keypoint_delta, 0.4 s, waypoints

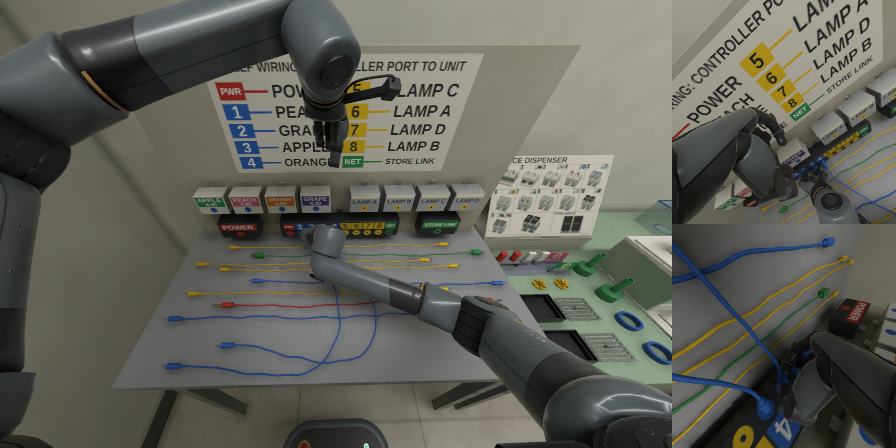R -46 563 520, 32 53 79, -92 38 12, 1, tips 16 33 107, 25 56 109, 6 45 63, -14 43 56. L -1 230 433, 0 100 0, 3 0 -100, 15, tips 17 -24 108, 26 -68 109, 6 -44 75, -13 -41 67. Base. Camera 617, 0 70 72, 100 0 0

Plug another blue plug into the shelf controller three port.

R502500510497501501505497500t504520489i498481486m500501499r500500500 L500501502500500496500500505t499500500i500500500m500500499r500500500 B500500500
